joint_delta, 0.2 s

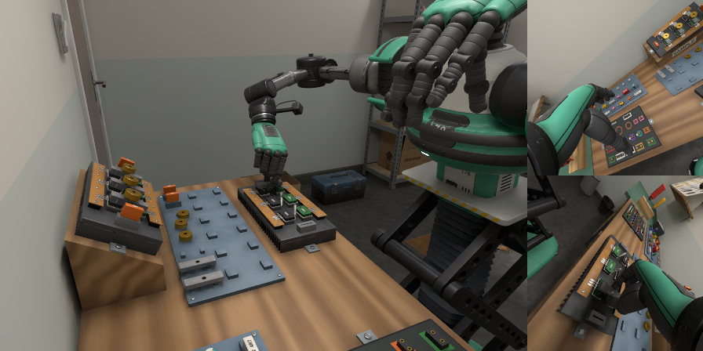R joints 94 77 -90 120 111 -55 -58, 430 -192 64, 18 1 -98, 1 100 1, 5, tips 15 32 124, 16 59 125, 7 45 63, -10 43 56, -22 42 51. L joints 128 71 -78 121 90 -95 50, 431 242 319, 0 0 -100, -100 0 0, 96, tips 15 12 123, 21 -106 124, 4 -106 125, -13 -107 122, -28 -104 102. Torso joints 221. Base. Camera 736 500 387, -36 -85 -38, -92 39 0

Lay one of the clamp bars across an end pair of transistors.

R494499498499496506497495t502511496i501491497m500499501r500500500l500500500 B500500500
